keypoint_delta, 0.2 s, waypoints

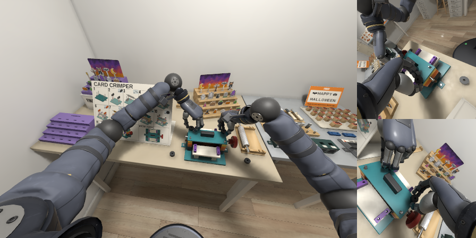R 210 407 373, 0 100 0, -23 0 97, 23, tips 14 28 125, 24 66 126, 6 65 126, -10 40 66, -21 39 60. L 62 408 393, 0 100 0, -87 0 50, 23, tips 15 -27 125, 24 -65 125, 6 -65 125, -10 -40 66, -21 -39 59. Base. Camera 522, 0 67 74, 100 0 0

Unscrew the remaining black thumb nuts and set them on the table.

R499500500494500516507500485t501505499i500498500m500499500r500500500l500500500 L500500500516499493482500507t500490497i500503499m500502498r500500500l500500499 B500500500
